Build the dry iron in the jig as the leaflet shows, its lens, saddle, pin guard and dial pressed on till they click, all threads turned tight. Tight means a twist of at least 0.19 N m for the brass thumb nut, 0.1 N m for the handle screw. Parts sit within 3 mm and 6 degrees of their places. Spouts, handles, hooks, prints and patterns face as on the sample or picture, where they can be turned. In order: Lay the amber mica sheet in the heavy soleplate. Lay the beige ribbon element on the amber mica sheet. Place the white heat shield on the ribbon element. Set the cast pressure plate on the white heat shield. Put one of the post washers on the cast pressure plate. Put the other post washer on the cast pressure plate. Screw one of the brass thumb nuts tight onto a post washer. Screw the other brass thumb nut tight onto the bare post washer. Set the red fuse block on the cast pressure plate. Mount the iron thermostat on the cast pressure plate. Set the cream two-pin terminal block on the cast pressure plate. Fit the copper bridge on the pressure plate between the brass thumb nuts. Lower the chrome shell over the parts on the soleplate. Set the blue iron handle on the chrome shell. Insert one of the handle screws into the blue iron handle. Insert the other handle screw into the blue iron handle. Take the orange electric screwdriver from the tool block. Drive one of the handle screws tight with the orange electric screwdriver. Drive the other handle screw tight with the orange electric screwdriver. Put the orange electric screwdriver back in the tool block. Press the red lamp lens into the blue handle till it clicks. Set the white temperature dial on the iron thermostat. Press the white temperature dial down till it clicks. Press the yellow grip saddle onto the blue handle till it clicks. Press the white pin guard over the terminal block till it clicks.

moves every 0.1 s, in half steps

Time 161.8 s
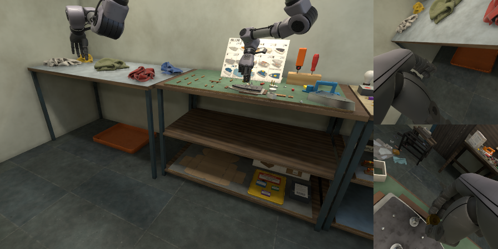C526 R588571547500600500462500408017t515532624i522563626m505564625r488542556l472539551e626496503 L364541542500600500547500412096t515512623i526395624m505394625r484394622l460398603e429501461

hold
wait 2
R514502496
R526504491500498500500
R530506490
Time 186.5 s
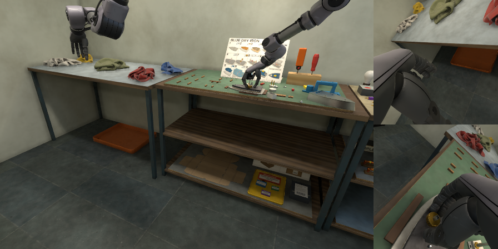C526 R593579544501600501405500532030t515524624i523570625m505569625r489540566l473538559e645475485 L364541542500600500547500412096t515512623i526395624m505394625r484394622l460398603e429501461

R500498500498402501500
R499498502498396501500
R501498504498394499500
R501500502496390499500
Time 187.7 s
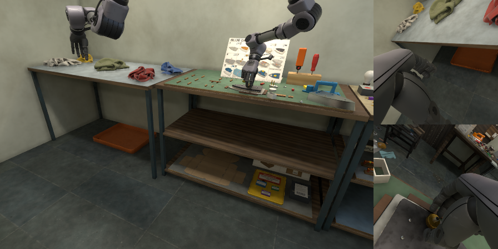C526 R593579545500600501447500415028t515525624i522569625m505568625r489540566l473538559e629494502 L364541542500600500547500412096t515512623i526395624m505394625r484394622l460398603e429501461

Rt500505500i499491500
Rt500504500i500495500m500496500
Rt500504500i500499500m500495500
Rt500501500i500498500m500499500
Rt501506498i500495499m500498499r500500499l500500499
Rt501509497i499492498m500497498r500500497l500500497
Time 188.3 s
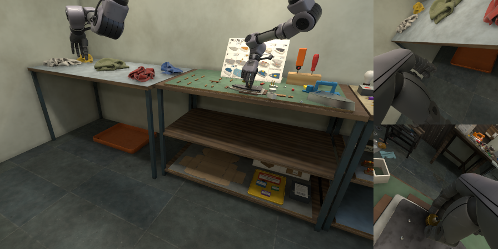C526 R593579545500600500447500415019t515529625i522564626m505564626r489540566l473538559e629494501 L364541542500600500547500412096t515512623i526395624m505394625r484394622l460398603e429501461

R500500500500508500500i499493498m500496498
R500500500500530500500t501509498i499493498m500495498r500500497
R500500500500558500500r500500497l500500498
R501500498500582500500m500496499l500500498
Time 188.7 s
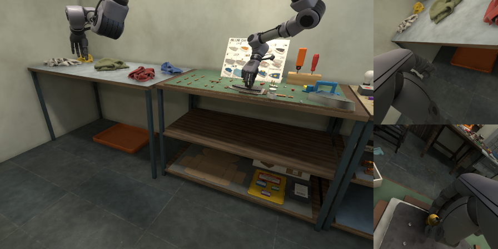C526 R593579544500600500435500424017t515530624i522562626m505563625r489540562l473538556e634489501 L364541542500600500547500412096t515512623i526395624m505394625r484394622l460398603e429501461

R501500498502602501500t501511497i499493498r500500497l500500498
R501500498501608502500t502512497i499492498m500495499r500501497l500501498
R501500498501608502500t502514496m500494498l500501498
R500502500502606501500i499491497r500501497l500501498
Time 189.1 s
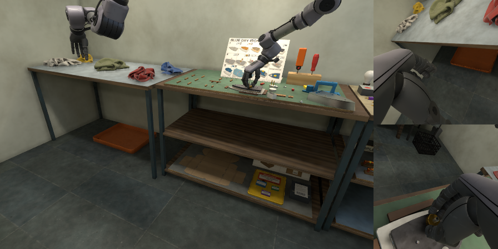C526 R593579544500600500400500494017t515531624i522563626m505563625r488541558l473539553e645475497 L364541542500600500547500412096t515512623i526395624m505394625r484394622l460398603e429501461

R501502498502602501500m500493497r500501498l500501498
R501500498502592501500
R500500500502582501500r500501499l500501499
R500502500502578501500
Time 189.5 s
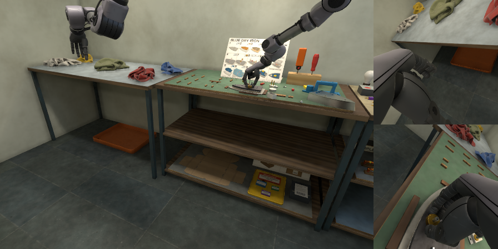C526 R592579544500600500415500552017t515531624i522563626m505563625r488542556l472539552e642477478 L364541542500600500547500412096t515512623i526395624m505394625r484394622l460398603e429501461

R500502500502576499500
R500500500501576498500
R500500500502576499500
R500500500502578501500
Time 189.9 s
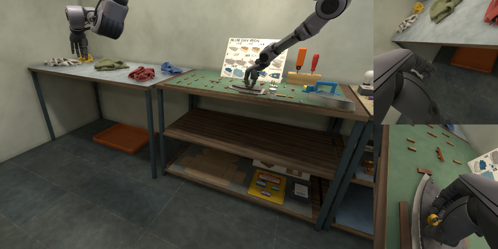C526 R592579544500600500460500592017t515531624i522563626m505563625r488543556l472540551e629484462 L364541542500600500547500412096t515512623i526395624m505394625r484394622l460398603e429501461

R498502499502580501500
R500502500501588498500
R499500502501600498500
R499500502500604500500
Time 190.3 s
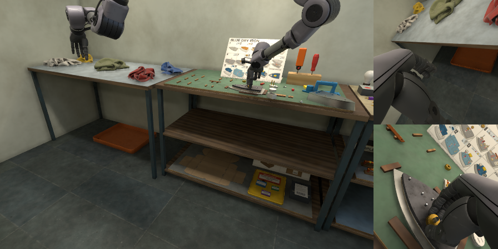C526 R592579544500600500523500597016t515531624i522562626m505563625r488543556l472540551e614492454 L364541542500600500547500412096t515512623i526395624m505394625r484394622l460398603e429501461

R499500502500608500500
R501500502500610500500
R501500502500608500500
R501500502498608499500
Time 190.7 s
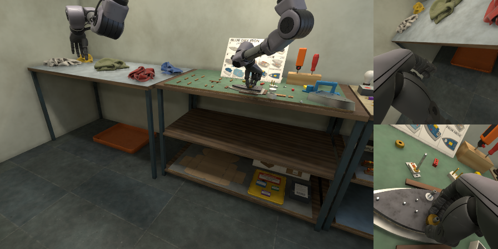C526 R592579545499600501584500554017t515531624i522562625m505563625r488543556l472540551e596503458 L364541542500600500547500412096t515512623i526395624m505394625r484394622l460398603e429501461

R502500501498608499500
R500500500498594499500
R500500500496578499500
R500500500496548499500
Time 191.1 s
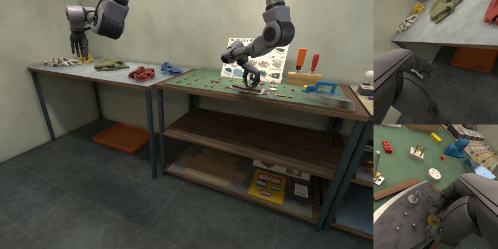C526 R592579545500600502600500494016t515531624i522562625m505563625r488543556l472540551e589510471 L364541542500600500547500412096t515512623i526395624m505394625r484394622l460398603e429501461

R500500500498520499500t502512496m500495498
R500500500t502511497i499492498
Rt502509498i499493498m500496499
Rt501508498i500494498m500497499
Rt500504499i500497499m500498499
Rt500501500i500501500m500500499
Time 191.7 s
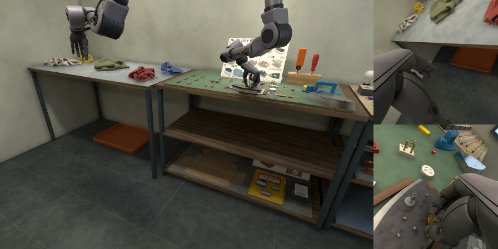C526 R592579545500600501598500479019t515530624i522563626m505564625r488543556l472540551e589511474 L364541542500600500547500412096t515512623i526395624m505394625r484394622l460398603e429501461

Rt500499500m500501500
Ri500501500
Rt500499500m500501500
Rt500498500i500502500m500502500
Rt500495500i501506500m500505500r500499502l500499501
Rm500505500r500499505l500499504
Rt500497500m500503500r500499505l501498505
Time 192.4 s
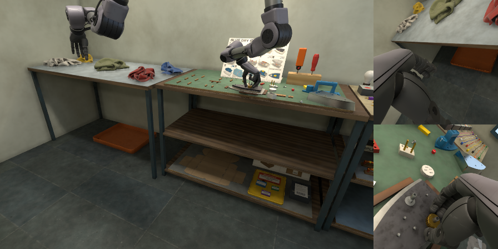C526 R592579545500600501598500479029t515525624i522569626m505569625r488542558l472539553e589511474 L364541542500600500547500412096t515512623i526395624m505394625r484394622l460398603e429501461

Ri500501500r500499506l500498505
R498500499500482500500r500499505l500499504
R498500499500456500500r500499504l500500503
R499500498500430500500r500499503
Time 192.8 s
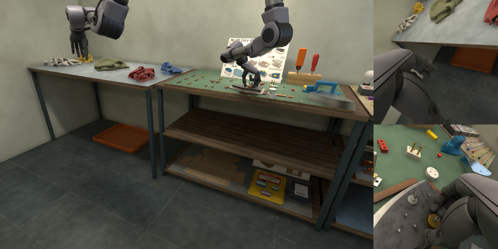C526 R592579545500600501600500494031t515524624i523570626m505569625r489540565l473538558e589510471 L364541542500600500547500412096t515512623i526395624m505394625r484394622l460398603e429501461

R499502498500410500500l500500501
R499500496500396500500r500500501
R501500496500394500500
R501500496502392501500
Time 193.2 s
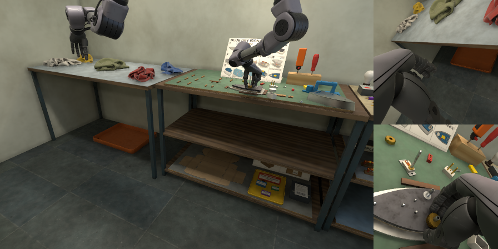C526 R591579545500600500586500552031t515524624i523570626m505569625r489540566l473538559e596502457 L364541542500600500547500412096t515512623i526395624m505394625r484394622l460398603e429501461

R501498498502394501500
R501498496501392502500
R503498497501394502500
R502498499501402502500
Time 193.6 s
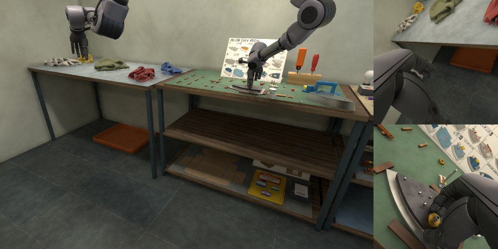C526 R592579544501600500517500599031t515524624i523570626m505569625r489540566l473538559e615491454 L364541542500600500547500412096t515512623i526395624m505394625r484394622l460398603e429501461

R502500499499408502500
R502500501499418502500
R502498501500422500500
R504498501500426500500
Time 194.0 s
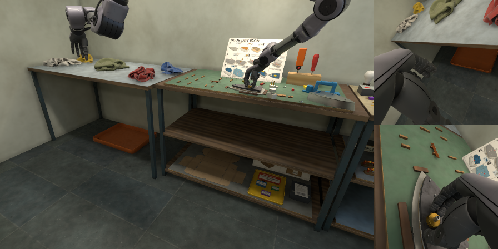C526 R592579544500600500462500593031t515524624i523570626m505569625r489540566l473538559e630484462 L364541542500600500547500412096t515512623i526395624m505394625r484394622l460398603e429501461

R502500501500426500500
R502500501500424500500
R502500501500424500500
R502500501498420499500
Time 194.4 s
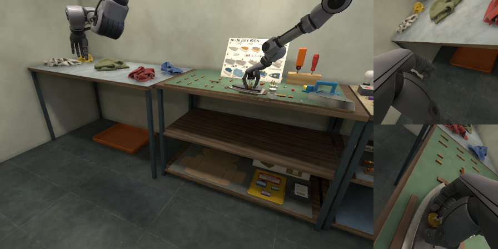C526 R593579544500600501416500554031t515524624i523570626m505569625r489540566l473538559e642477479 L364541542500600500547500412096t515512623i526395624m505394625r484394622l460398603e429501461

R502500501498412499500
R501498502498402499500
R499498502498398501500
R499498502496400501500
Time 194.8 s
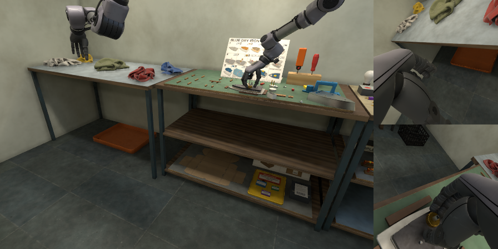C526 R593579544500600502400501491031t515524624i523570626m505569625r489540566l473538559e645476497 L365541542500600500547500412096t515512623i526395624m505394625r484394622l460398603e429501461

R500500500496414499500
R500500500498434499500
R501500498498466499500
hold
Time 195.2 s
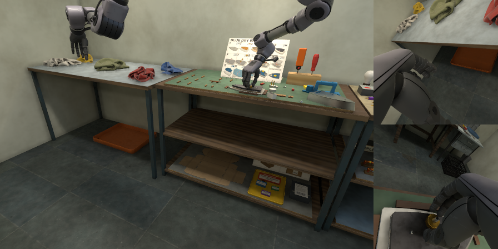C526 R593579544499600501416500446031t515524624i523570626m505569625r489540566l473538559e639484501 L364541542500600500547500412096t515512623i526395624m505394625r484394622l460398603e429501461

hold
Rt500503500i500496500m500498500
Rt500506500i499494500m500495500
Rt500506500i499494499m500492500
